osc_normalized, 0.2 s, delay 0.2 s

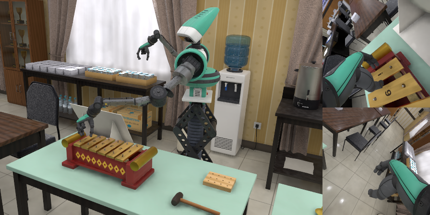R 450 -346 510, 1 1 -100, 98 -19 1, 54, tips 15 12 125, 24 81 125, 7 81 126, -10 40 66, -21 39 59. L 566 503 184, -5 9 -99, -97 25 7, 46, tips 14 -17 124, 23 -77 126, 6 -78 126, -10 -43 56, -22 -42 51. Base. Camera -135 1982 867, 17 -94 -30, -98 -19 4

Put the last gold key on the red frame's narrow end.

[0.000, 0.000, 0.000, 0.000, 0.000, 0.000, -0.11, 0.000, 0.000, 0.000, 0.000, 0.000, 0.000, 0.000, 0.000, 0.000, 0.000, 0.000, 0.000, 0.000, 0.000, 0.000, -0.166, -0.194, 0.145, -0.028, -0.017, 0.002, -0.03, 0.000, 0.000, 0.000, 0.000, 0.000, 0.000, 0.000, 0.000, 0.000, 0.000, 0.000, 0.000, 0.000, 0.007, 0.000, 0.000, 0.000, 0.000]
